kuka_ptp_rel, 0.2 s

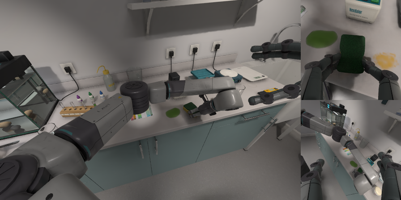R joints 72 41 -28 125 107 -74 61, 473 -34 1297, 8 89 -45, 93 10 36, 126, tips 0 -75 146, 12 74 147, -12 74 147. L joints 88 10 -86 63 -134 101 19, 668 96 926, 31 52 -80, 86 -51 0, 44, tips 0 30 144, 12 -30 146, -12 -31 146. Torso joints 258. Camera 135 44 1443, 63 43 -65, 52 -85 -6

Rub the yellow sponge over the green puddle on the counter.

L: GRIP(0.0)
L: SET_thumb({thumb_x 0.0, thumb_y -8.9, thumb_z -4.1})
L: SET_index({index_x 0.0, index_y 8.2, index_z -3.0})
L: SET_middle({middle_x 0.0, middle_y 8.2, middle_z -2.8})
